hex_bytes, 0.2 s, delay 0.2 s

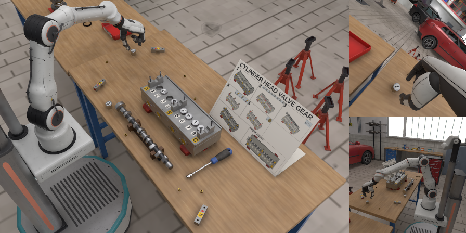R -228 1102 1465, 0 100 -1, 81 1 58, 30, tips 21 31 176, 22 102 178, 9 61 105, -14 57 94, -30 55 84. Base. Camera 1178, 0 76 65, 100 0 0

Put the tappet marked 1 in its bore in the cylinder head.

810801813800800800C85800800800800800800800800800800800800800800800800800800
